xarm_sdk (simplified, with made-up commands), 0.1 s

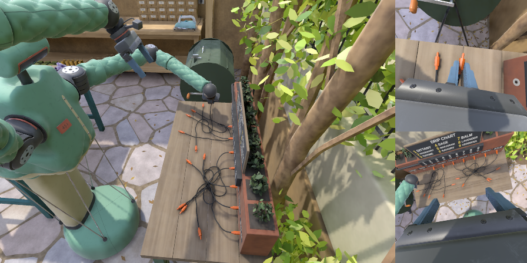R 555 35 1381, 50 0 -87, 1 -100 0, 110. L 803 569 857, 7 59 -80, 99 -12 0, 12. Base. Camera 817 -718 1761, -7 73 -68, 100 8 -1
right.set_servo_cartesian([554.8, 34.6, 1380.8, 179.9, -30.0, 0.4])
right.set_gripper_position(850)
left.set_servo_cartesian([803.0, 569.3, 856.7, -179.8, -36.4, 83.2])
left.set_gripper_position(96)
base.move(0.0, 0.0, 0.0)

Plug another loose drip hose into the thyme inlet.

right.set_servo_cartesian([554.4, 34.4, 1381.1, 180.0, -30.0, 0.4])
left.set_servo_cartesian([816.8, 561.9, 862.9, -179.8, -36.8, 65.6])
left.set_gripper_position(0)
base.move(0.1, 0.0, 0.0)
